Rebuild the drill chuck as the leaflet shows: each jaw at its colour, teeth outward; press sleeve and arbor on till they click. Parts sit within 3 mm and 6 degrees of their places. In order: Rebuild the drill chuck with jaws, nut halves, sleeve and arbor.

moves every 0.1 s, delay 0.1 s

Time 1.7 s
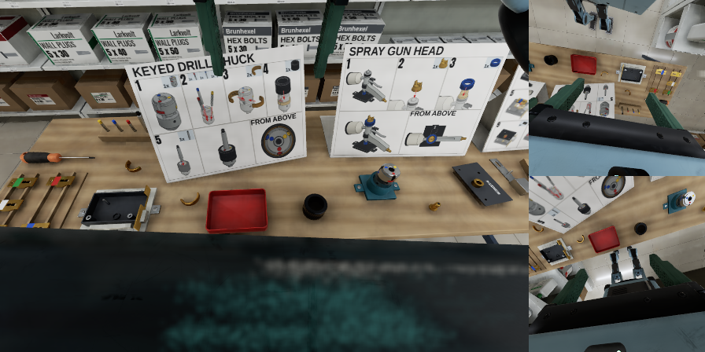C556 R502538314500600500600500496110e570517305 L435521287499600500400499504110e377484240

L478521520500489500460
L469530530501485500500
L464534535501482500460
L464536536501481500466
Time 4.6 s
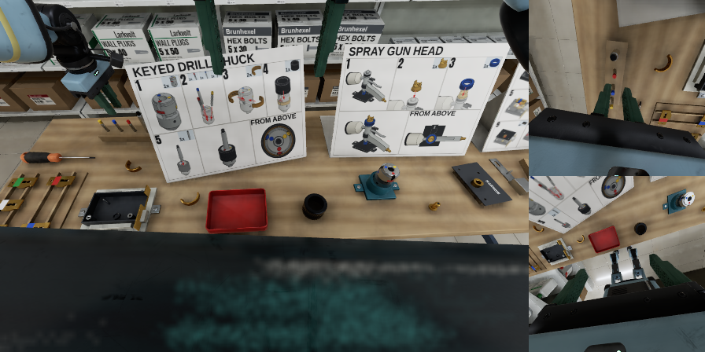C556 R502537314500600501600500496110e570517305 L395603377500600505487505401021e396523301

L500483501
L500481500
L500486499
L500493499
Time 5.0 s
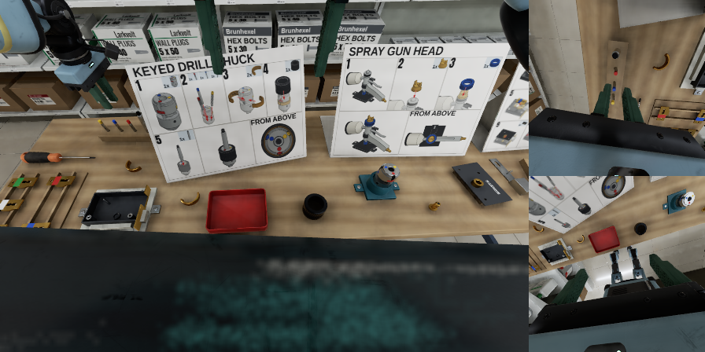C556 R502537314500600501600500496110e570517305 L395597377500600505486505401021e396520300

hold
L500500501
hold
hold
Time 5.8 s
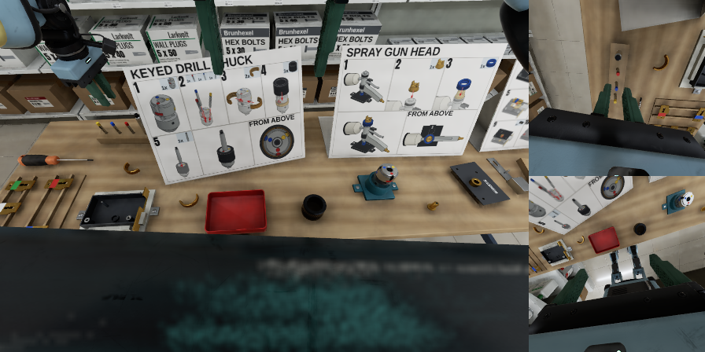C556 R502537315500600501600500496110e569517306 L395595377500600506486506401021e395520300

B536508468
B527507477
B511503490
hold
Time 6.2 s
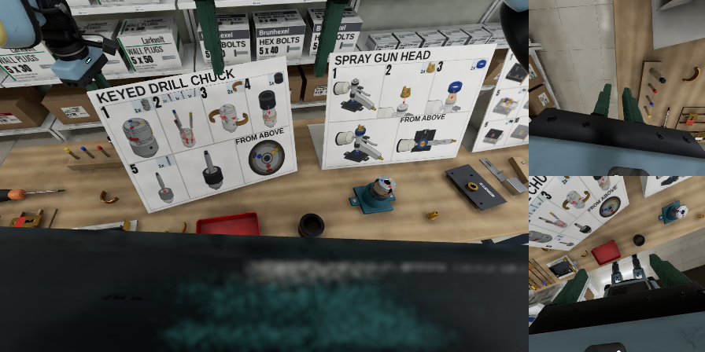C557 R502538314500600500600500496110e570517302 L395597376500600504486504401021e396519296

hold
hold
hold
hold
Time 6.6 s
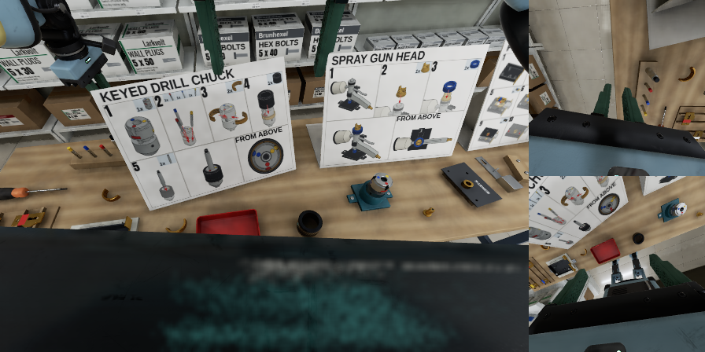C556 R502537315500600501600500496110e570517305 L395595377500600505486505401021e396519300

hold
hold
hold
hold
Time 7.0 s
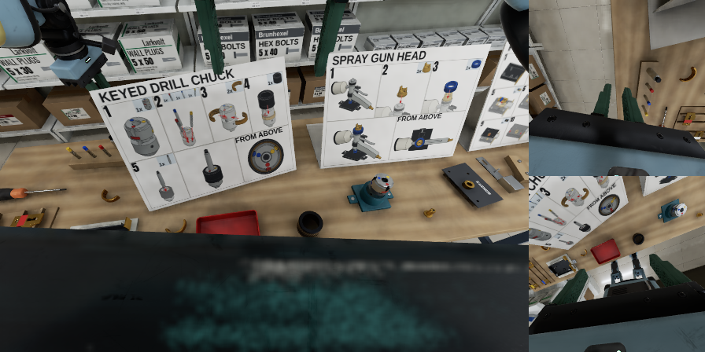C556 R502537315500600501600500496110e570517305 L395595377500600505486505401021e396519300

L496502489
L491503475500501500500
L487503463
L485506457499502500500
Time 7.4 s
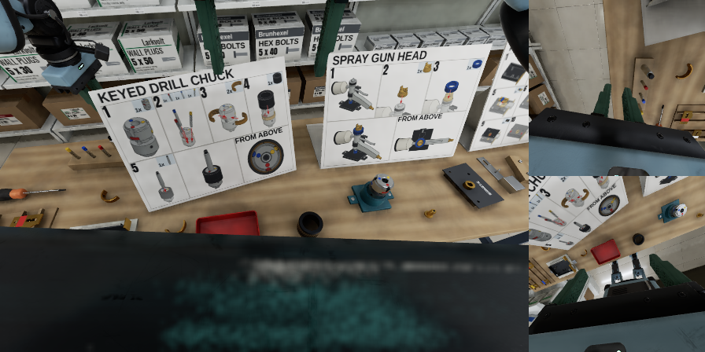C556 R502537314500600501600500496110e570517305 L392596370500600505485505401021e391516295

L487512460
R500500501 L490518468499501500500
L494519481499501500500
L497517493
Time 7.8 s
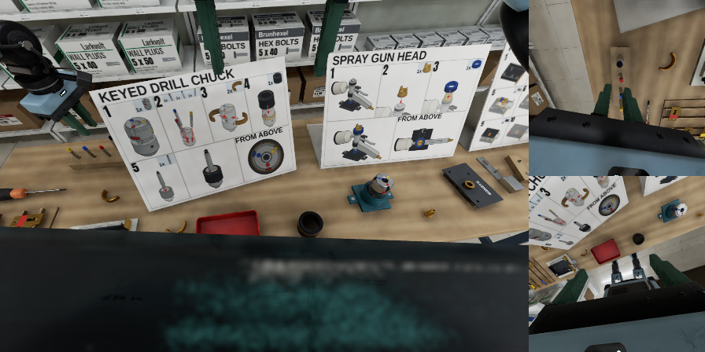C556 R502537315500600501600500496110e570517305 L387602354500600505483505401021e380512284

L499511499500501500500
hold
hold
hold
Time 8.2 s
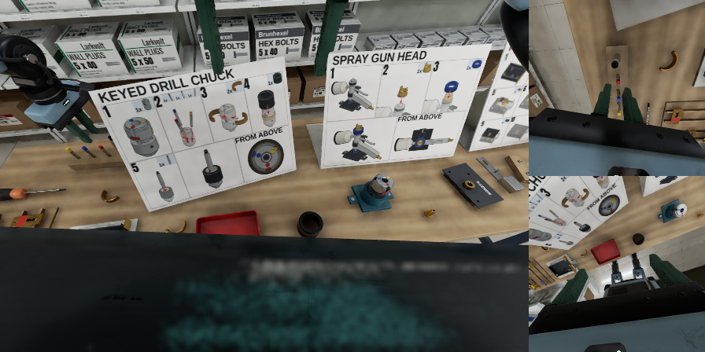C556 R502537314500600501600500496110e570517305 L387606353500600505482505402021e379513283

hold
hold
L500509499
L499518499
L499520499
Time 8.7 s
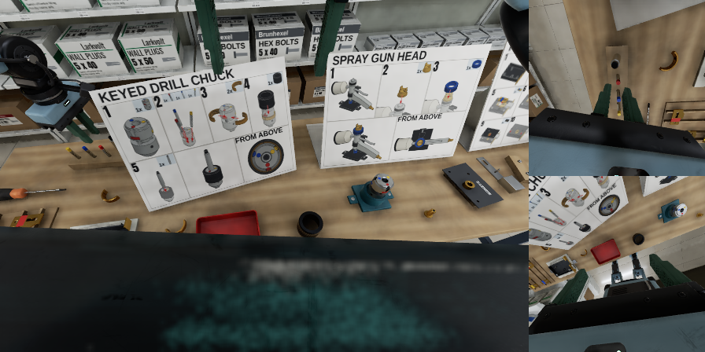C556 R502537315500600501600500496110e570517305 L387607353500600505482505402021e379514284

L500518500500499499500
L500516501
L500513500500500500500
L500507500
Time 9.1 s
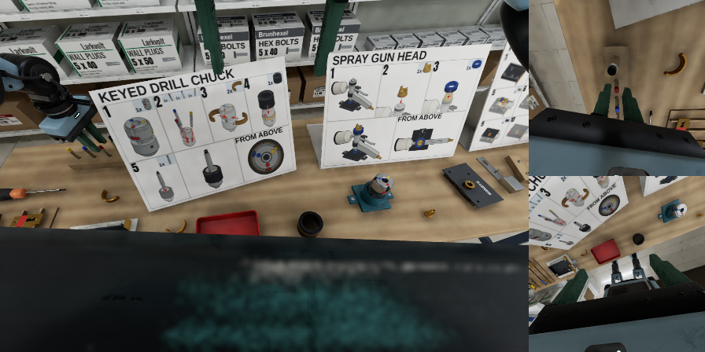C556 R502537314500600501600500496110e570517305 L387616353501600504483504401021e379518286

hold
hold
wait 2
L500500500500500500479
hold
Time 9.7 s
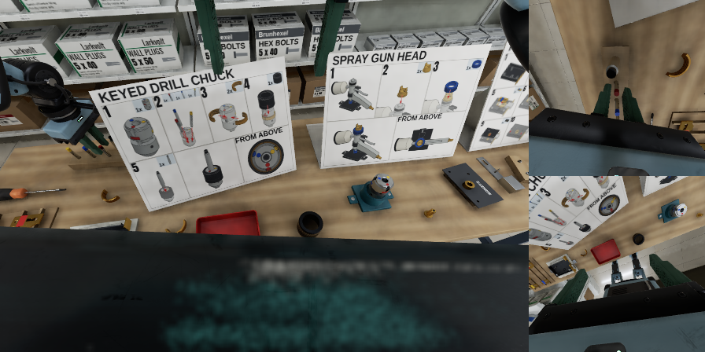C556 R502537315500600501600500496110e570517305 L387617353501600504483505402021e379519287

hold
hold
hold
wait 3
L500487499
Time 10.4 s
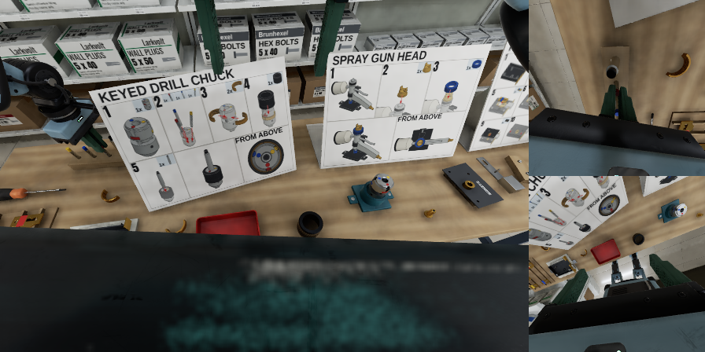C556 R502537314500600501600500496110e570517305 L387617353501600505483505402007e379519287

L499474498
L495469492
L490473482499500500500
L485475470
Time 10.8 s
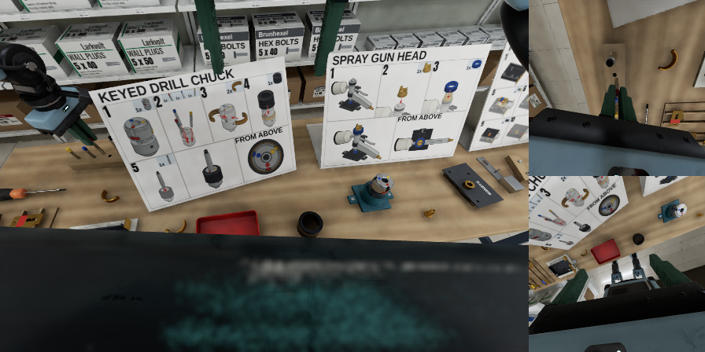C556 R502537315500600501600500496110e570517305 L385607350500600505483505402007e378514283

L487475460
L504467462
L522457470
L531452477499500500500
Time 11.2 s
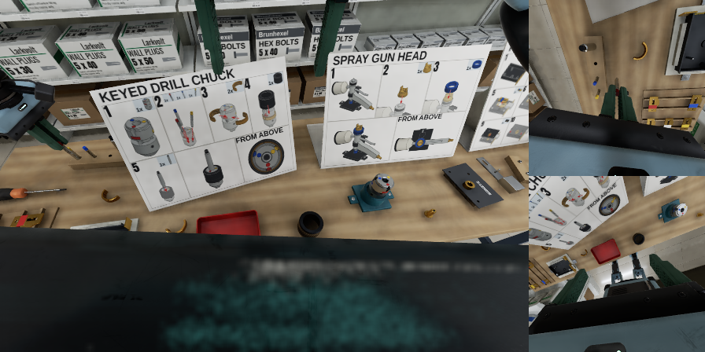C556 R502537315500600501600500496110e570517305 L384593335501600505483505402007e370507266

L534452480
L537453485
L540453490
L542456495
